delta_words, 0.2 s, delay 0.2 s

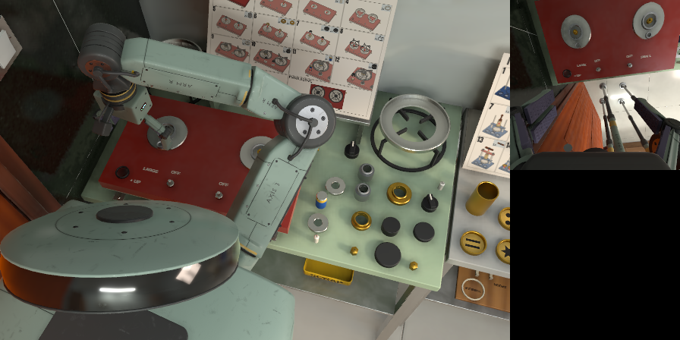R -277 866 579, 0 100 0, 91 0 -41, 120. Base. Camera 1918, -4 87 49, 100 5 0

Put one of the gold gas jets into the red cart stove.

R right 48 down 9 near 16 tipaway 0 close 40 B500500500
